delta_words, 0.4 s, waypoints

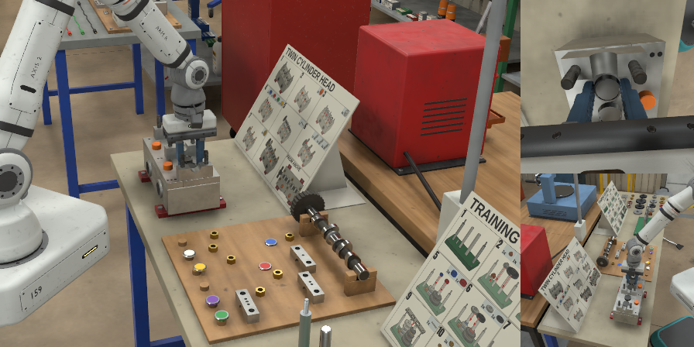R -140 774 1539, 0 100 0, -94 0 -34, 31. Base. Camera 871, 1 46 89, 100 -2 0

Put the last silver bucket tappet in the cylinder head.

R right 0 tipaway 0 open 15 B500500500
